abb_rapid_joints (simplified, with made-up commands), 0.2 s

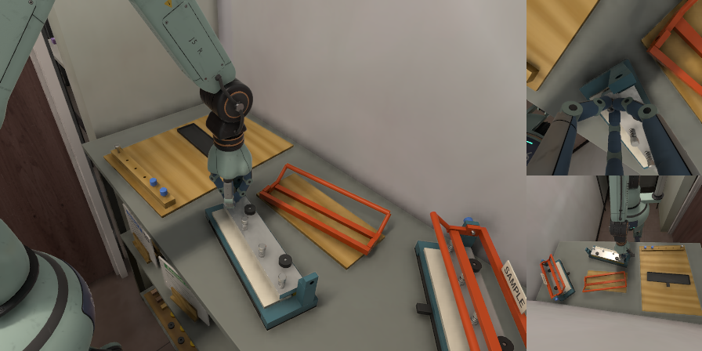R joints 3 26 119 3 28 67, 423 -16 76, 3 2 -100, 30 -95 -1, 6, tips 0 -13 146, 5 3 146, -12 7 146. Torso joints 304. Base. Camera 97 -504 614, 50 59 -63, 77 -63 3
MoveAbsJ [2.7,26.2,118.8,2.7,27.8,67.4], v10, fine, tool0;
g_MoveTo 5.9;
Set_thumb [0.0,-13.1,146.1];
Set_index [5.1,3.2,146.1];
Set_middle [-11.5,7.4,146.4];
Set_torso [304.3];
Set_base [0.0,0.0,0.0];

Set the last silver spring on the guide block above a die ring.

MoveAbsJ [2.7,26.3,118.8,2.7,27.7,67.4], v10, fine, tool0;
g_MoveTo 3.7;
Set_thumb [0.0,-14.1,146.1];
Set_index [5.1,2.2,146.1];
Set_middle [-11.5,7.4,145.4];
Set_base [0.0,0.2,0.0];
